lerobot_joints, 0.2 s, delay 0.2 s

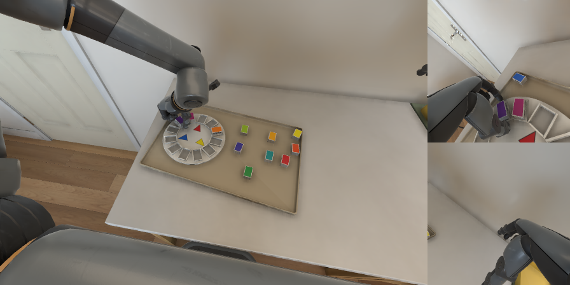R joints 2 88 21 118 81 -78 28, 518 -418 1025, 0 0 -100, 100 0 0, 96, tips 17 -13 122, 29 106 123, 6 107 125, -18 107 121. L joints 116 53 -127 107 -98 72 -47, 513 199 809, 1 0 -100, -48 -88 0, 28, tips 17 -16 124, 26 -77 125, 6 -44 72, -13 -40 65. Torso joints 531. Camera 121 12 1275, 57 10 -82, 17 -99 0
{"right_j1.pos": 1.8, "right_j2.pos": 88.1, "right_j3.pos": 21.0, "right_j4.pos": 117.8, "right_j5.pos": 81.5, "right_j6.pos": -78.3, "right_j7.pos": 28.3, "right_grip.pos": 100, "right_thumb_x.pos": 16.9, "right_thumb_y.pos": -12.7, "right_thumb_z.pos": 121.9, "right_index_x.pos": 29.1, "right_index_y.pos": 106.0, "right_index_z.pos": 123.5, "right_middle_x.pos": 5.6, "right_middle_y.pos": 107.0, "right_middle_z.pos": 124.6, "right_ring_x.pos": -18.0, "right_ring_y.pos": 106.8, "right_ring_z.pos": 121.1, "left_j1.pos": 116.2, "left_j2.pos": 53.4, "left_j3.pos": -127.1, "left_j4.pos": 106.5, "left_j5.pos": -98.3, "left_j6.pos": 71.9, "left_j7.pos": -46.8, "left_grip.pos": 29, "left_thumb_x.pos": 16.7, "left_thumb_y.pos": -16.1, "left_thumb_z.pos": 123.7, "left_index_x.pos": 26.2, "left_index_y.pos": -76.7, "left_index_z.pos": 124.8, "left_middle_x.pos": 5.6, "left_middle_y.pos": -43.8, "left_middle_z.pos": 72.4, "left_ring_x.pos": -13.1, "left_ring_y.pos": -40.1, "left_ring_z.pos": 64.6, "t1.pos": 531.1}

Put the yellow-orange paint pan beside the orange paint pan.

{"right_j1.pos": 1.8, "right_j2.pos": 88.1, "right_j3.pos": 21.0, "right_j4.pos": 117.8, "right_j5.pos": 81.5, "right_j6.pos": -78.3, "right_j7.pos": 28.3, "right_grip.pos": 100, "right_thumb_x.pos": 16.8, "right_thumb_y.pos": -12.7, "right_thumb_z.pos": 121.9, "right_index_x.pos": 29.1, "right_index_y.pos": 105.9, "right_index_z.pos": 123.5, "right_middle_x.pos": 5.6, "right_middle_y.pos": 107.0, "right_middle_z.pos": 124.6, "right_ring_x.pos": -18.0, "right_ring_y.pos": 106.8, "right_ring_z.pos": 121.1, "left_j1.pos": 118.8, "left_j2.pos": 54.9, "left_j3.pos": -125.8, "left_j4.pos": 107.6, "left_j5.pos": -96.8, "left_j6.pos": 73.5, "left_j7.pos": -49.5, "left_grip.pos": 28, "left_thumb_x.pos": 16.7, "left_thumb_y.pos": -17.2, "left_thumb_z.pos": 123.7, "left_index_x.pos": 26.2, "left_index_y.pos": -75.5, "left_index_z.pos": 124.8, "left_middle_x.pos": 5.6, "left_middle_y.pos": -43.9, "left_middle_z.pos": 74.1, "left_ring_x.pos": -13.3, "left_ring_y.pos": -40.6, "left_ring_z.pos": 66.0, "t1.pos": 531.1}
